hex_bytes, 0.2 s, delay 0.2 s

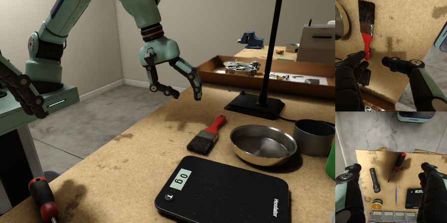R -284 156 291, 0 100 0, 50 0 87, 152, tips 0 -92 177, 15 90 178, -15 90 178. L 10 248 638, 27 96 -1, -94 27 22, 41, tips 0 -11 161, 15 -75 178, -15 -75 178. Camera 337, -1 42 91, 100 2 0

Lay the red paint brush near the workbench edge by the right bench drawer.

80080080080080080000080080080080080080080080080085179190783C81D924BA3800800800800800800800800800
